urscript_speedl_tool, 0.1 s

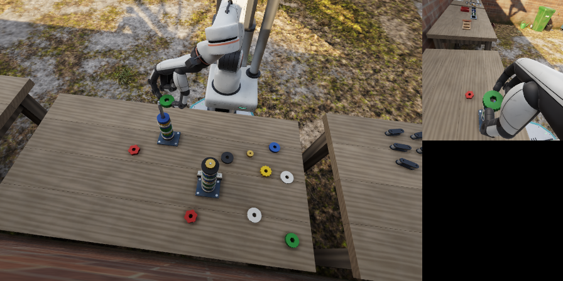R -135 555 463, -22 91 -36, -84 2 55, 27, tips 23 33 157, 23 100 159, 9 63 89, -14 60 80, -31 59 73. Base. Camera 853, 3 87 49, 100 -4 0

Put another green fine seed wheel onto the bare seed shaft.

speedl(in_tool([-0.020, 0.115, 0.039, 0.00, 0.00, 0.00]), a=5)
rq_move(233)
set_thumb([0.000, 0.000, 0.000])
set_index([0.000, 0.000, 0.000])
set_middle([0.000, 0.000, 0.000])
set_ring([0.000, 0.000, 0.000])
set_little([0.000, 0.000, 0.000])
set_base([0.000, 0.000, 0.00])
